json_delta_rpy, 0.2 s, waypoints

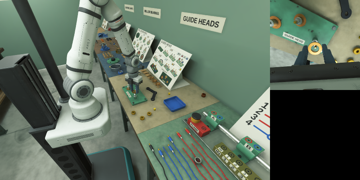R 358 152 86, 0 -1 -100, 63 -77 1, 36. Base. Camera 222 -574 637, 15 79 -59, 97 -23 -6

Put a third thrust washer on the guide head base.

{"arm": {"position": {"x": 0.0, "y": 0.0, "z": -30.0}, "rotation": {"roll": 0.0, "pitch": -0.1, "yaw": 0.0}, "grip": 0.22}}
